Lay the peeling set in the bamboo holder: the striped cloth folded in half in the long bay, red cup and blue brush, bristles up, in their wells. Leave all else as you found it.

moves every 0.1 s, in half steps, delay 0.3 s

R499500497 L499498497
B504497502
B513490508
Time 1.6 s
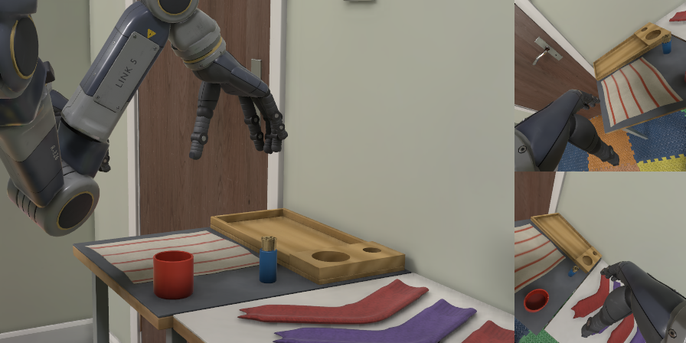C510 R493543532500600500577500564096t515488623i521606624m504606625r487607622l472604602e436556515 L426562593500600500423500436096t515512623i521394624m504394625r487393622l472396602e342555593

R504500497 B522483513
B523482513
B515488507
hold
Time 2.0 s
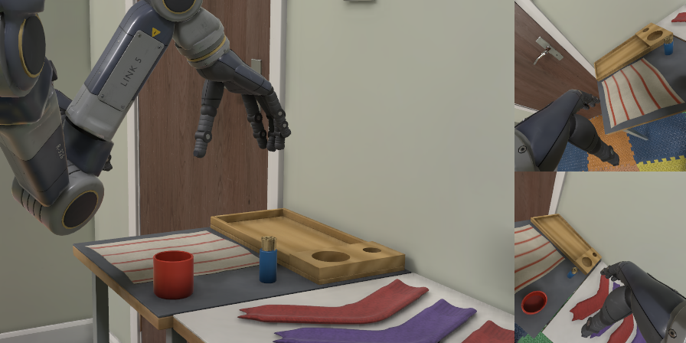C510 R496542534501600500576500565096t515488623i521606624m504606625r487607622l472604602e438556516 L427562593501600500424500435096t515512623i521394624m504394625r487393622l472396602e344555593

hold
hold
hold
hold
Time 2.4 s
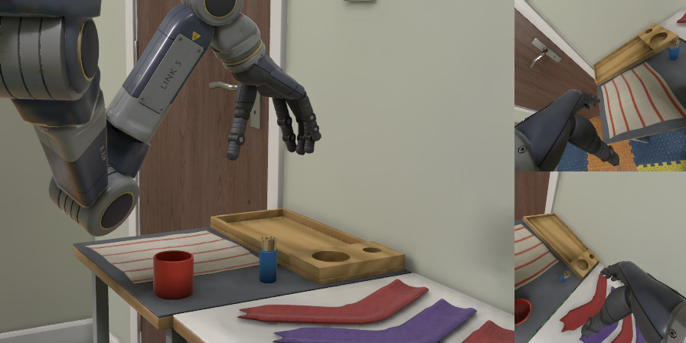C510 R505543536499600500575501566096t515488623i521606624m504606625r487607622l472604602e447556518 L435563594499600500425499433096t515512623i521394624m504394625r487393622l472396602e351555592

hold
hold
hold
hold
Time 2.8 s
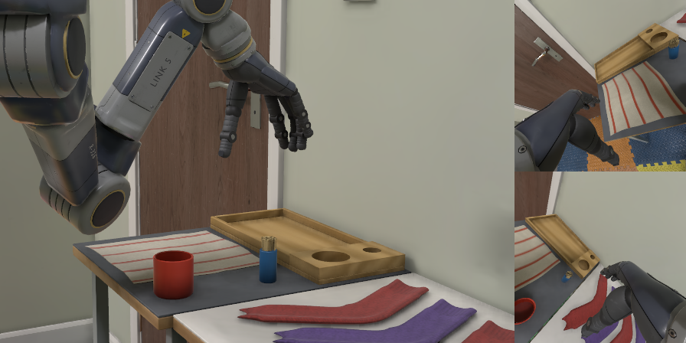C510 R503543537500600500575500567096t515488623i521606624m504606625r487607622l472604602e446556517 L433563594500600500425500433096t515512623i521394624m504394625r487393622l472396602e350555592

R497502501t500501500i500499500m500499500r500499500 L501500498t500499500i500501500m500501500r500501500
R490516518t500509501i500491501m500491500r500491500l500493504e467504498 L512506507500504500500t500491501i500509501m500509500r500509500l500507504
R479532534502502501500t500512501i500487501m500488500r500488500l500491505e435504494 L523514517500510500500t500488501i500513501m500512500r500512500l500509505
R467548552502504501500t500515501i500486501m500488500r500488500l501491504e425516479 L531522526499516497500t500485501i500514501m500512500r500512500l501509504
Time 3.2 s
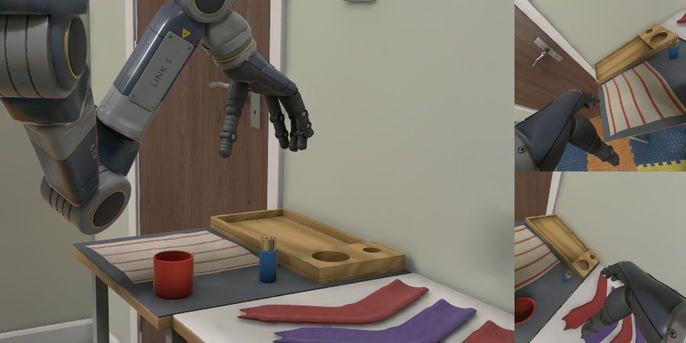C510 R503543537500600500575500566096t515488623i521606624m504606625r487607622l472604602e446556517 L433562594500600500425500433096t515512623i521394624m504394625r487393622l472396602e350555592

R459560566503504499500t500512500i500489500m500488500r500488500l501490504e437530461 L535526531497518496500t500488500i500511500m500512500r500512500l501510504
R457564570503504499500t500505500i500498500m500499500r500493500l500495502 L537528532499518497500t500495500i500502500m500501500r500507500l500506502
R460564569504504500500t501516500i500492500m500495500r500495500l500495502 L538526530499520497500t500484500i500508500m500505500r500506500l500505502
R461566567504504500500t500503500i500499500m500499500 L538528530499522497500t500497500i500501500m500501500
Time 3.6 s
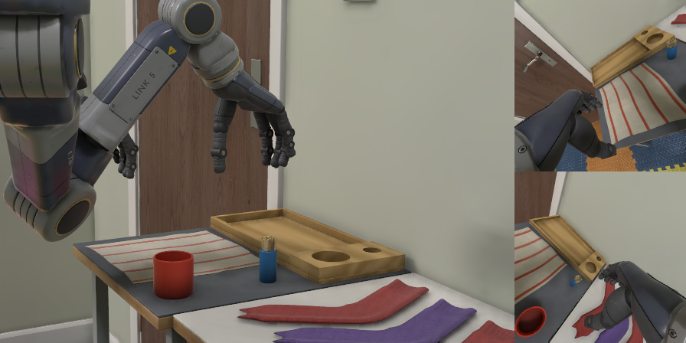C510 R497551546499600500576500565074t515502624i521590626m504593625r488593622l472594607e435557515 L439566599501600499420500440074t515498624i521410626m504407625r488407622l472406607e350555592

R459568566504504502500t500513499i500493500m500495500r500498500 L537532532500522496500t500487499i500507500m500505500
R460572565504504502500t499495500i500501500l500499500 L542542535500516496500t500505500i500499500l500501500
R464576560 L546552537499510497500e523500508
R469580552503502499500t500492500 L539556533499508497500t500508500
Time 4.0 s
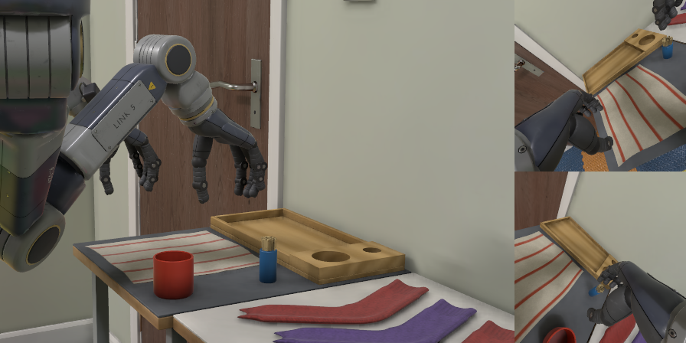C510 R488566563499600503578499563058t515513625i521584626m504588625r488587622l472589609e426565505 L447573607502600497411500454058t515487625i521416626m504412625r488414622l472411609e352555592

R475576541 L527554522501508498500
R484546521 L513532509
R494518503 L504512502
R497526501 L503526499
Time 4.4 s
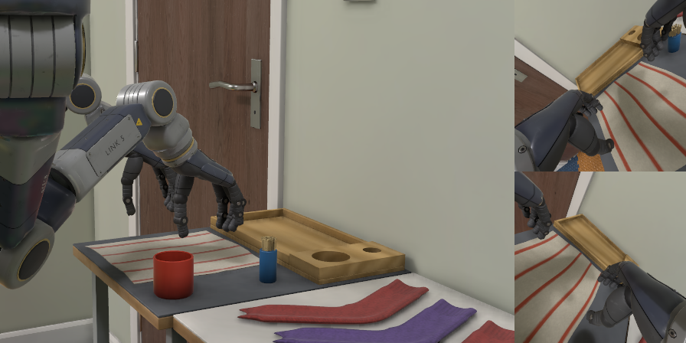C510 R481584576499600504579499561061t515509624i521585626m504586625r488586622l472588609e424568499 L456585615503600496407501462061t515491624i521415626m504414625r488414622l472412609e356555593

R499546502 L503548499
R500546500 L503546499
R499530497 L500530500500500500500
R499514497 L499514497
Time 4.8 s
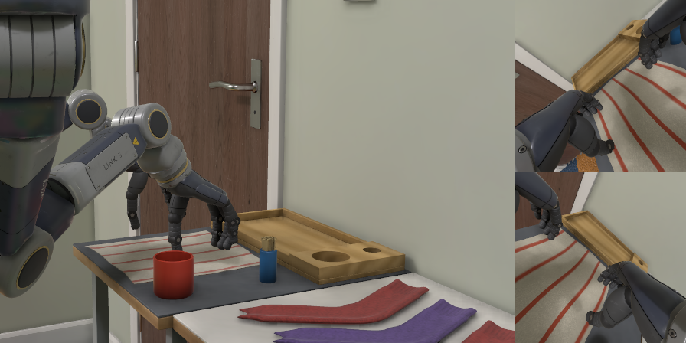C510 R479592578499600504579498561062t515508624i521585626m504586625r488586622l472588609e425570496 L458592616503600497407502463062t515492624i521415626m504414625r488414622l472412609e357558592

hold
hold
hold
R501504498t500509500i500493500m500492500r500492500l500492500 L501502498t500491500i500507500m500508500r500508500l500508500
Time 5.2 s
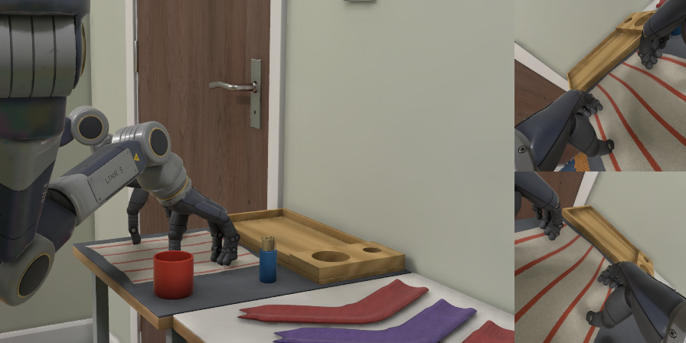C510 R479597578499600504579498561062t515508624i521585626m504586625r488586622l472588609e426572493 L458598616503600497407502463062t515492624i521415626m504414625r488414622l472412609e358560589

R503504499t500513500i500489500m500488500r500488500l500488500 Lt500487500i500511500m500512500r500512500l500512500
Ri500489500m500488500r500488500 L503502499i500511500m500512500r500512500l500510500
R503504499t500499500i500487500m500488500r500488500l500490500 L504504500t500501500i500513500m500512500r500512500l500510500
R505504498500502500500i500487500m500488500r500488500l500489500 Li500513500m500512500r500512500l500511500
R507504499t501497500i500493500m500488500r500495500l500490500 L504504500t501496499i500502499m500501499r500505500l500506500
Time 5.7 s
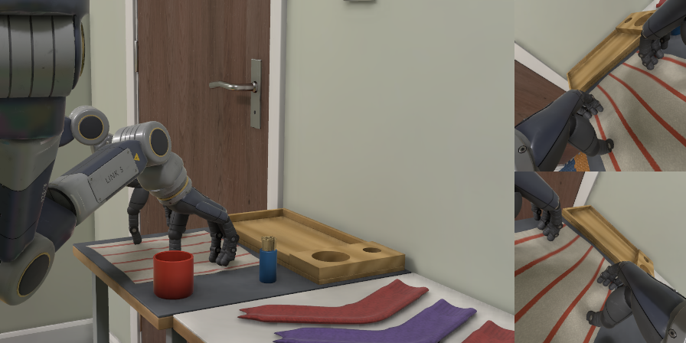C510 R479597579499600504579498561055t515510624i521579626m504581626r488579622l473580610e426572493 L458597616503600497407502463053t515489624i521421626m504419626r488421622l472420610e358560589

R504504497t501502500i500498499m500499499r500495500 Lt501486499i500502499m500502499r500502500l500503500
R502504496t501511500i500496499m500498499r500496500l500496500 L501504498t501477498i500504498m500503499l500501500
Rt501518498i500492498m500497498 L503502499500500500500t501476497i500507498m500504499r500501500
R504504497499500502500t501521497i500490497m500495498 L504502500t501480497i500507498m500505499r500503500l500503500
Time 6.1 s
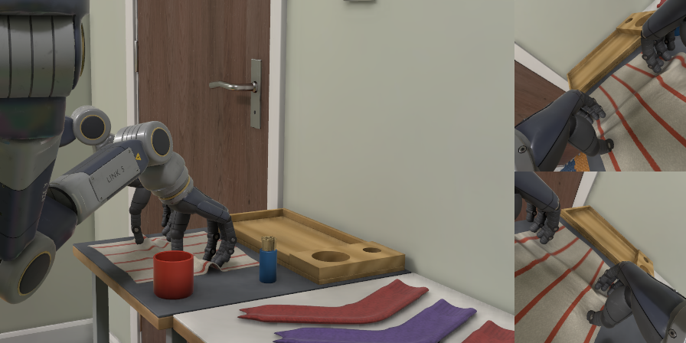C510 R480597579499600505579498561042t514509624i521564626m504569626r488565622l472567610e426571494 L459597617503600497407502463043t515491624i521435626m504431625r488435622l472432610e358560590

R507504499t501520497i500491498m500494499r500496500l500497500 L506502501t501487497i500506499m500506499r500505500l500505500
Rt501515498i499494499m500495500r500495500l500496500 Li500505500m500505500r500505500l500505500
R503500499t501511498i499495500m500495500r500495500l500495500 L501498498t500495499i500505500m500505500r500505500l500505500
R503500499t500507498i500495499m500494499r500495500l500495500 L501498498m500504500r500504500
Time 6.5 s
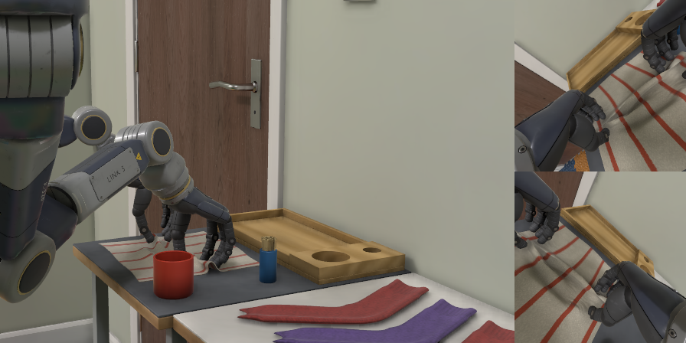C510 R480598579498600504579499561026t515520624i521557624m504566624r488561622l472563610e426571495 L459598617503600496407501463016t516468622i521440623m504434624r488436622l472434610e359560590

Rt500505498i500495499m500494499r500495500l500495500 L500500500t500496500i499504500m500505500r500504500l501504500
R502500496t500504499i500495499m500495500r500495500l500495500 L500500500499500502500i499504499m500505499r500504500l501504500
Rt500502501i500496500 L501500498m500504500r500504500l500504500
Rt500500501i500497500m500498501r500496499l501496500 Lt500501501i500502500r500504500l500504499e501494507
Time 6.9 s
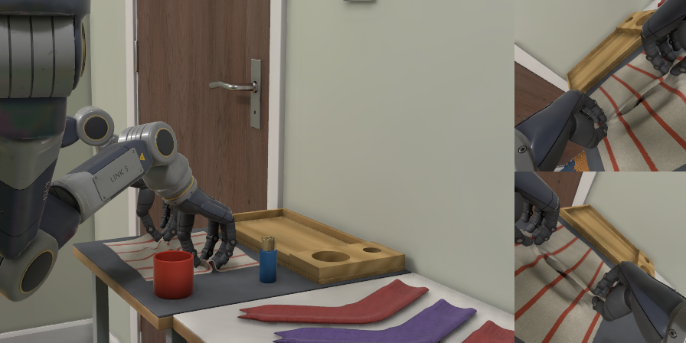C510 R481598580498600504579499561006t516535621i520550623m504561624r488556622l472558610e426571495 L460598617503600496407502463004t516462621i521446623m504439624r488441622l472439610e360560590

Rt499499501i500498500m500498501r500497500l501497500 Lt500503501
Rt499499501i500498500m500497501r500497500l500496499 Lt499504502i501500501m500501501l500502500
R499502497499500502500t499498501 Lt499504502r500502500
Rt500504499i500496499m500496499l500499500 Lt500499500i500502500m500502500l500502500
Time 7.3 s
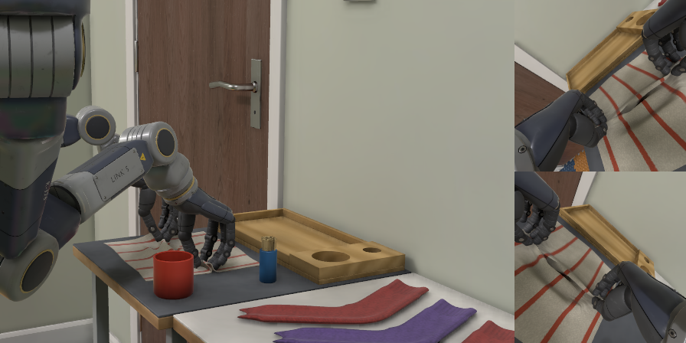C510 R481598580498600504579499561003t516535622i521549624m504556624r487550622l472552610e426571495 L460598617502600496407501463001t516461621i520447623m504443624r487447622l472445609e360559591

Rt501511497i499493498m500495499 Lt501491497i499506498m500505499r500502500
Rt501514496i499492497m500494498 Lt501488496i499508498m500506499l500502500
Ri499492497 Lr500502500
Rt501514496i499491496m500495499 Lt501490497i500508497m500503499l500502500
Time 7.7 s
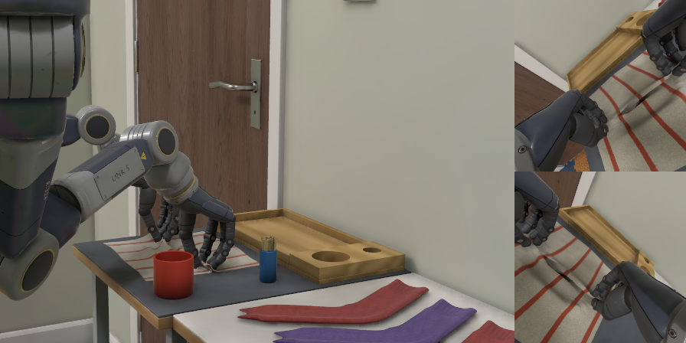C510 R481597580498600504579499561003t515533623i521547624m504555625r487548622l472549609e427571496 L460598617503600496407501463002t516463623i521448624m504444625r487449622l472447609e360558592

Rm500495499 Li500508497m500504499r500502500l500502500
Lt501493498i500509497
Rt502514496m500495499 Li499509497
Rt502514495 Lt501492497m500504498
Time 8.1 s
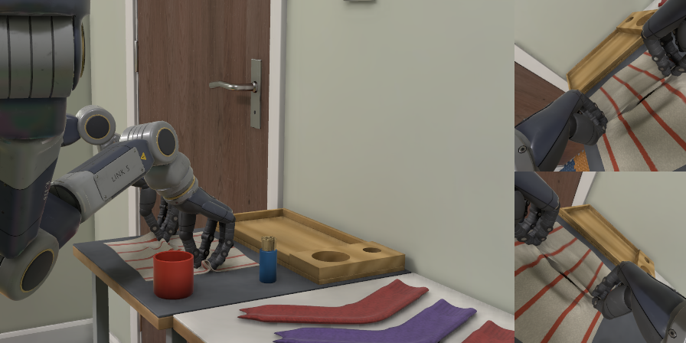C510 R481598580498600504579499561000t515536623i522547625m504551624r487547622l472549609e427571496 L460598617503600496407501463000t515457621i521449625m504448624r487451622l472450609e360559592

Li498509496m501505498
Rm501496498
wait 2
Lt502491497
R499494497 L499494497
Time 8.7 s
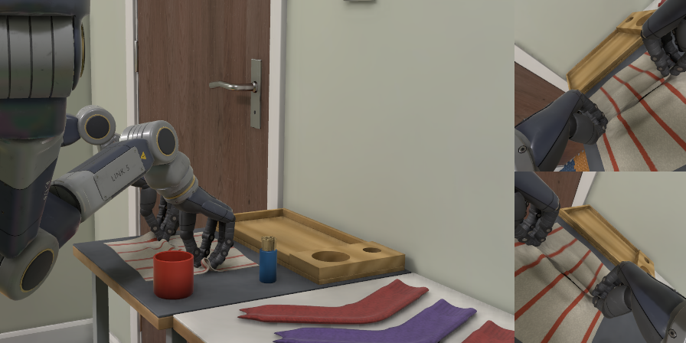C510 R481597580498600504579499561000t515537623i522548625m504549625r487547622l472549609e426571496 L460598617503600496407501463000t515457622i520450625m505449625r487452622l472451609e360559592

R499480497500500500500 L499478497498500499500
R498464499503500499500 L499462497499500497500
R498458499504500500500 L500456496499500497500
R499466497 L500466496
hold
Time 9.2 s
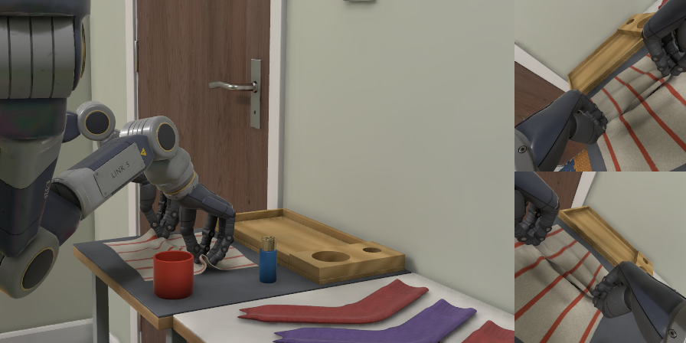C510 R481595580498600504579499561000t515537623i522548625m504548625r487547622l472549609e426571496 L460595617503600495407501463000t514457622i520450625m505449625r487452622l472451609e360558592

R501496498
hold
hold
L499498497
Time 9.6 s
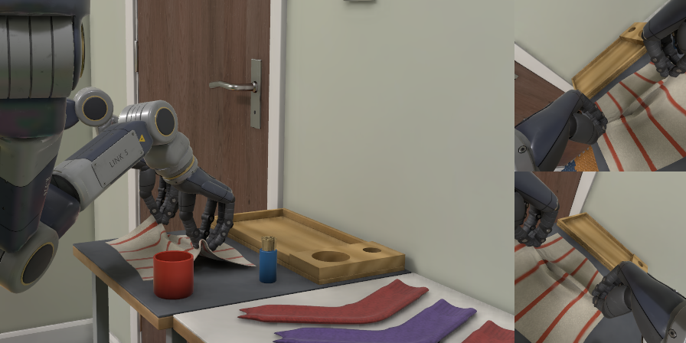C510 R481589580498600506579498561000t515537623i522548625m504548625r487547622l472549609e426569498 L460589617504600495407502463000t514457622i520450625m505449625r487452622l472451609e360556594

hold
R500498496 L500496496
hold
L499498497
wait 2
R504474500 L504472500
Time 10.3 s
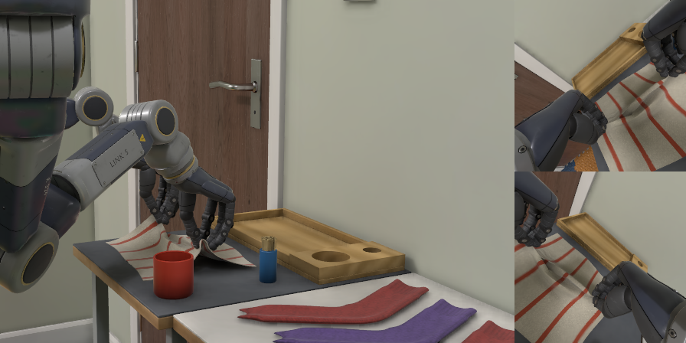C510 R481589580498600506579498561000t515537623i522548625m504548625r487547622l472549609e426569498 L460589617504600495407502463000t514457622i520450625m505449625r487452622l472451609e360556594

R510446503 L511446501
R513428505 L514428503e517460535
R516420504 L516420504e520452538
R521418507 L518416508e528452536
R528424511501500498500 L526422510501500498500e535456533
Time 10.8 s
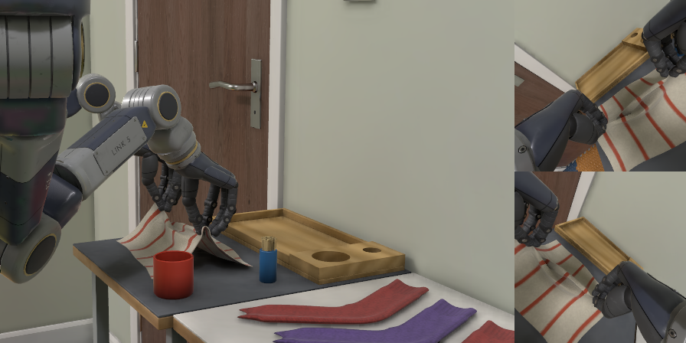C510 R483582581498600506579498561000t515537623i522548625m504548625r487547622l472549609e426567501 L462582617504600495407502463000t514457622i520450625m505449625r487452622l472451609e361554596

R545440518505500491500 L547440519505500491500e539466524
R562458525510500485500 L562460528507500483500e541480513
R574482532512500482500 L571482532509502480500
R578502536513500480500 L576500535512502479500
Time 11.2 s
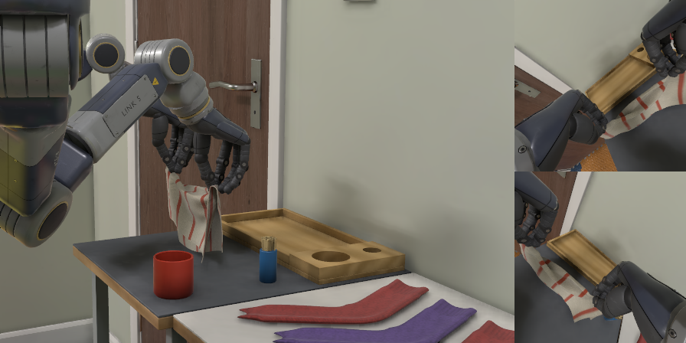C510 R488565583499600506579497561000t515537623i522548625m504548625r487547622l472549609e428559512 L467564620505600496407503463000t514457622i520450625m505449625r487452622l472451609e367543604

R578508536513500480500e531500506 L579510534512500479500
R579510534515500481500e531498506 L579510534510500478500
R579510534515500481500 L578512536513500477500
R579510534514500478500 L578512536513500477500
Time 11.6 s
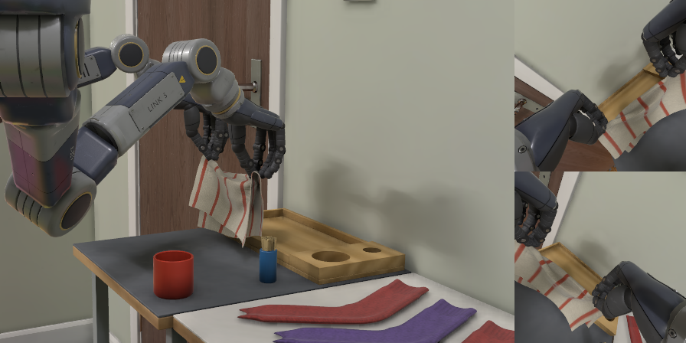C510 R506562591513598515578481560000t515537623i522548625m504548625r487547622l472549609e435556516 L485561628520598502408519465000t514457622i520450625m505449625r487452622l472451609e376541606

R579510534514500478500 L579512534513500477500
R577512533515500481500 L577512533512500479500e556492490
R564516528513500484500 L564516528510500482500
R548520520509500487500 L547522522509500484500
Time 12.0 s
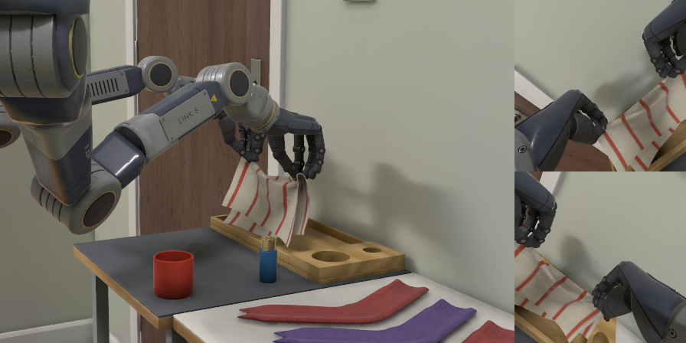C510 R524564600528593524573464557000t515537623i522548625m504548625r487547622l472549609e442556517 L503564637535593509413536468000t514457622i520450625m505449625r487452622l472451609e387543604

R523528508507500492500 L522528510
R501534498 L499534497i500510496
R484536491499500502500 L485536490499500502500
R476538485497500505500 L476536485497500505500
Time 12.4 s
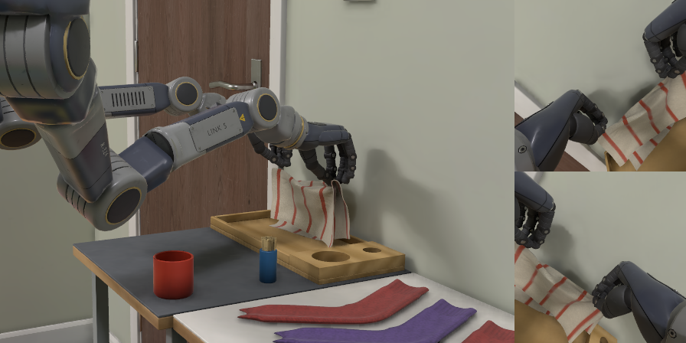C510 R538568606537588531569452554000t515537623i522548625m504548625r487547622l472549609e451554518 L517568643546587515418549471000t514457622i520450625m505451624r487452622l472451609e398542601

R473536483496500507500 L471536482496500507500i499509496r500497500l501496500
R471536482496500507500 L469534481496500507500
R469534481496500507500 L469534481495500509500l500497500
R472534480495500509500 L471532482495500509500t501498499i499504498m499501500
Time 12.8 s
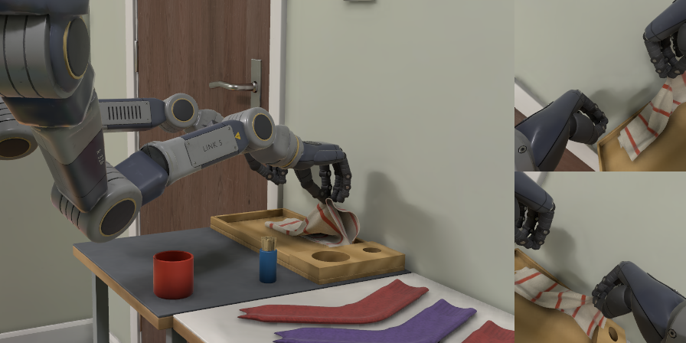C510 R534576604535589530570454555000t515537623i522548625m504548625r487547622l472549609e449558515 L513576641544589513417546470000t514457622i522450625m505451624r487452622l472451609e396546599

R471532482494500511500 L472532480494500511500t501504501i499501500m499499501e484506500
R473530483495500513500 L471530482493500512500
R473532483493500512500e486504497 L473530483493500512500
R473530483494500511500 L474530481494500511500i500502499
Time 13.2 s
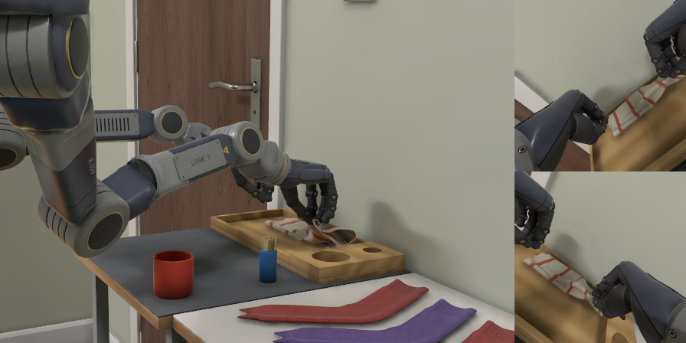C510 R527584601530592527573460556000t515537623i522548625m504548625r487547622l472549609e446562512 L506584638539592510414540468000t514458622i521450625m504450624r487450622l472447609e391550598

R475526484494500511500 L473528483494500511500t502494499i500505498m500502499
R478524486495500509500 L475524486495500509500t502491498i499506498
R487516491t501508497i499496498m500502499r500504500l499504500 L488512489t502496499i499501499m500498500r500496500l500497500
R496504495499500502500t501499500i499508501m500510501r500510500l499510500 Lt501505501i500494500m500492501r500490500l500493500
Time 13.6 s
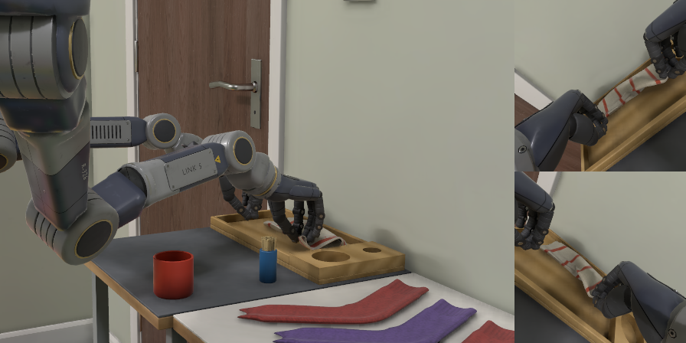C510 R521591597521595523576469558000t515537623i522548625m504548625r487547622l472549609e443564510 L500592634531595506411531466000t514461623i521451625m504450625r487450622l472447609e388552597

Rt500493501i500514501m500515501r500514501l500516500 Lt500512501i501487501m500487501r500492499l500490500
Rt501491502i499515500m500513501r500509499l500511500 Li501486500m500488500r500490500
Rr500508500l500507500 Lt500507501i500490500m500493500l500493500
Rl501504500
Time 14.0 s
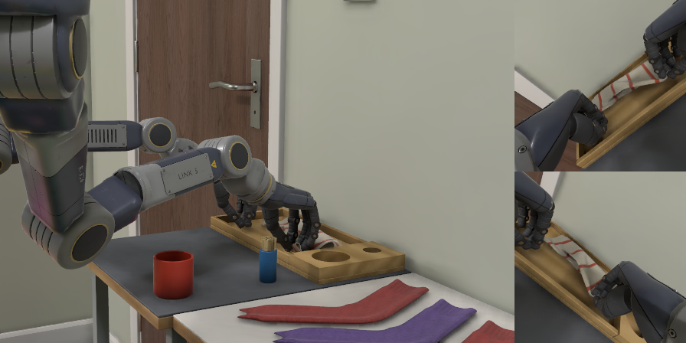C510 R519594596518596521577473558001t515537623i521552625m504554625r487554622l472556609e442565508 L497594633528596504410528466000t515461623i521448626m504445625r487443622l472442609e386553597

R499498497t500499500i500501500
Lt501501500
hold
Lt501502500
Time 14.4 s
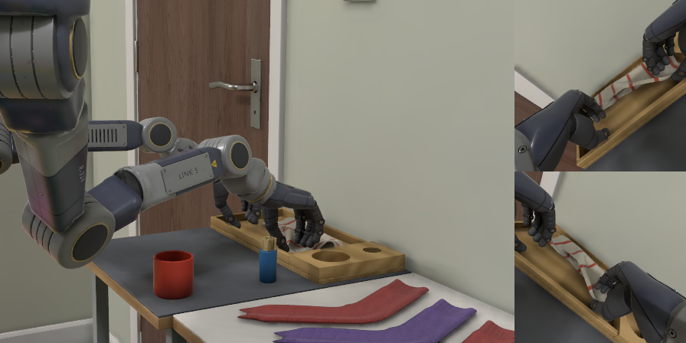C510 R519594596518596521577473558020t515529624i521565625m504564625r487564622l472566609e442564509 L498594633528596504410528466019t514470624i521436626m504436625r487436622l472434609e386553597

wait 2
R501496498494500506500t500495500i500504500m500504500r500505500l500504500 L519488503497500510500t501508501i500496500m500495500r500495500l500495500
R503492499491502513500 L541478509495500518500t501509501
R506494501486502517500 L556478510495500522500t500505500
R507496499485500519500t500499500 L559490509493500526500t499500500
R505498498488500514500 L545504504494500519500i500499500
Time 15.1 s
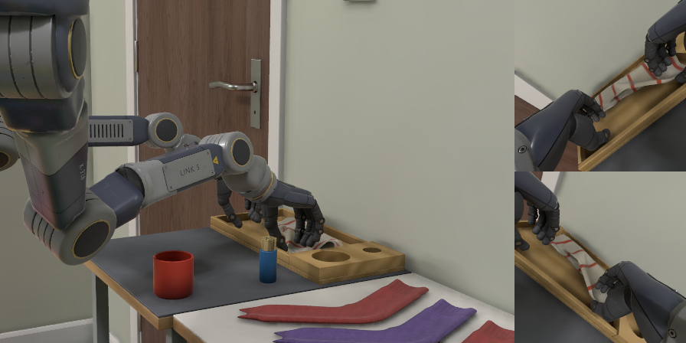C510 R518594596515597518578477559024t515527624i521566625m504567625r487567622l473569609e442564510 L500593634523597502409523466025t516474625i521434626m504434625r487433622l472431609e389551598

R502504496492500510500 L525518500499498511500
R499510497495500504500 L506524501t500499500
R498514499 L498518499
R498508499500500500500 L496510498
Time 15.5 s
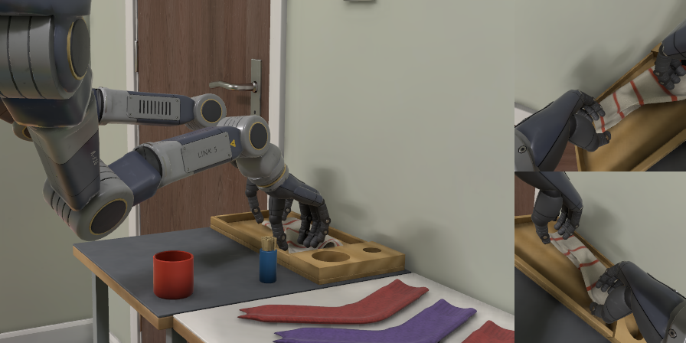C510 R520594596504600508580492560029t515525624i521568625m504568625r487569622l473571609e446557516 L511593636507600497406506465030t515476625i521431626m504431625r487431622l472429609e410538597

hold
hold
R501504498499502502500t501504500i500496500m500496500r500495500l500496500 L498506499499500502500t500495500i500505500m500504500r500505500l501504500
R501504498498502504500m500495500r500494500 L498504499498500504500i500506500m500505500r500506500l501505500
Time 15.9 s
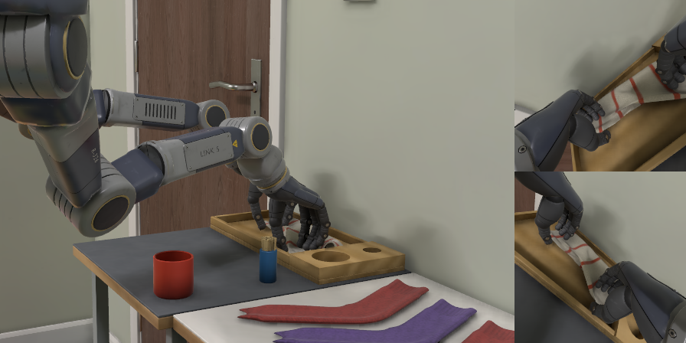C510 R519595596502600507580494560028t514525624i521568625m504568625r487569622l473571609e448556517 L511595636507600498407506464029t515475624i521431626m504431625r487431622l472429609e413537595

Rt500505500i500496500m500495500l500495500 Lt500494500i500506500l500505500
Rt500502500i500499500m500499500r500497500l500496500 Lt500496499i500503499m500501500r500506500l500507500
Rt500506498i500497499m500499499r500495500l500494500 Lt501490497i500506498m500502499r500506500l500506500
Rt501512497i500494499m500497499 Lt501484495i500509497m501504499l500505500
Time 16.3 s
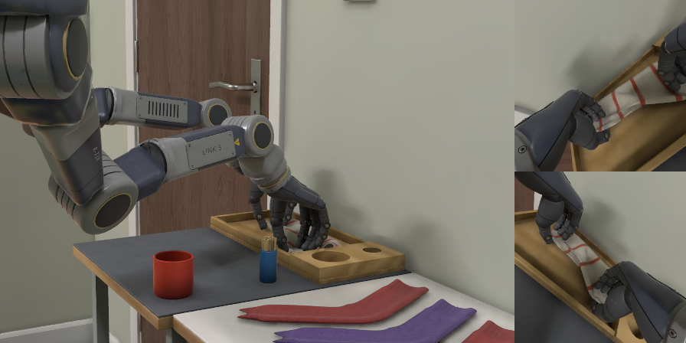C510 R519595596500600506580496559022t515528624i521565625m504565625r487564622l473567609e448555518 L511595636505600497407504464021t515472625i521435626m504435625r487435622l473433609e415536595

Rt502516495i500492498m500495499 Lt501486496i500508498
hold
Ri500495499m500497500r500498500l500498500 Lt501495499i499504499m500502500r500501500l500501500
Rt500504499m500498500 Li499505499m500502500r500502500l500502500
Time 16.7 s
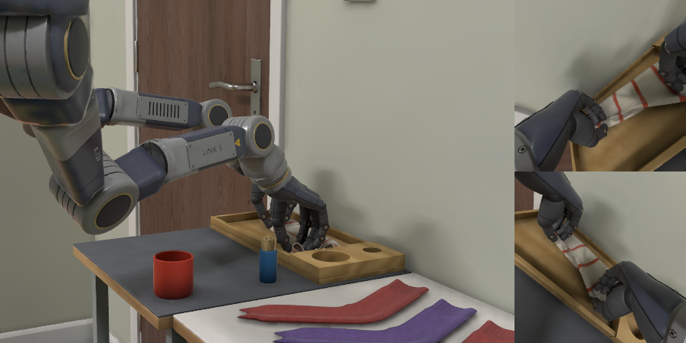C510 R520596596500600506580496559009t516536622i521560624m504562624r487559622l473561609e448555518 L512596636506600497407504464004t516460621i521442624m504439624r487442622l472439609e415536595

Ri500496499m500498500r500498500l500498500 Lt501495498m500503500
Rt500505499i500496499m500498500r500498500l500498500 Lt501494498i500506499r500502500l500502500
Rt500506499i500495499m500498500r500498500l500498500 Lt501493498i500507498m500502500r500502500l500502500
Ri499494498m500497499r500498500l500498500 Lm500502500
Rt500506498r500498500l500498500 Lt501492497i500507497m500503499r500502500l500502500
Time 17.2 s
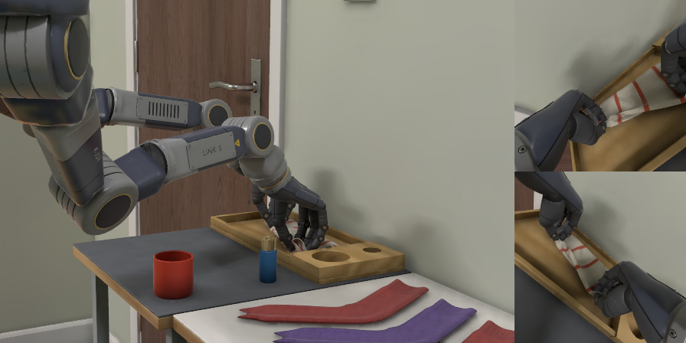C510 R519596596501600506580496559000t517543621i521557624m504558624r487557622l473559609e448556518 L511596636506600497407504464000t515457621i520443624m505442624r487444622l472442609e415536595

Rt500507498i499493498m500497500r500498500l500498500 Li500508497
Rm500497500
Rt500507497
Rt500508497i500491497m500497499r500498500l500499500
hold
R501494498499500502500m500497499l500499500 L497496496499500502500
R499482497 L497482496
R500468500501500503500t500509497m500497499l500499500 L500468496497500501500
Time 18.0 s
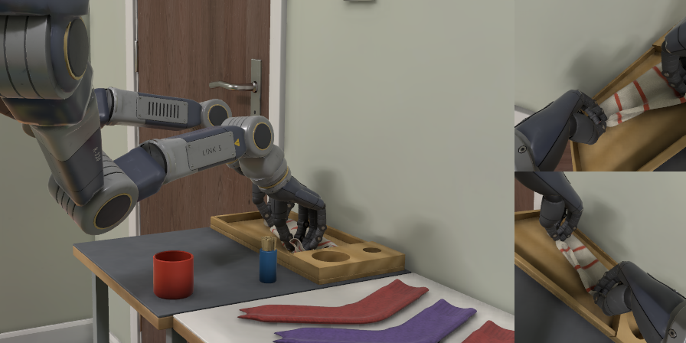C510 R519596596501600506580496559000t516544622i521557625m504555624r487553622l472555610e448556518 L511596636506600497407504464000t516456621i522443625m505444624r487447622l472445609e415536595

R497462501503500504500 L498460495
R498470499 L497468496497500501500
R499486497i499490497r500499500l500499500 L497486496
Rt500509496m501497499
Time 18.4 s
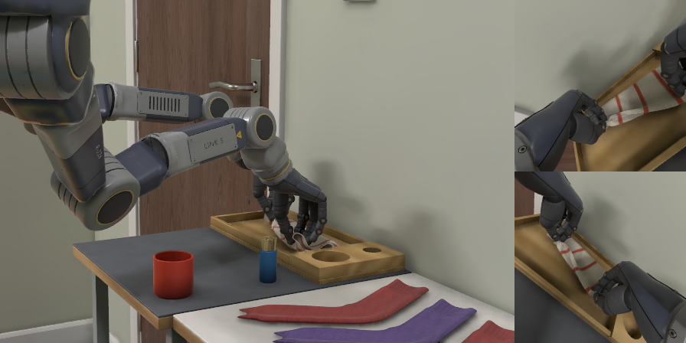C510 R519591596499600506580498559000t517544622i521557625m504554624r487552622l472554610e448554519 L512591636505600495407503464000t516456621i522444625m505444623r487447622l472445609e415535595

hold
Rt500510496
Rm500497499
hold
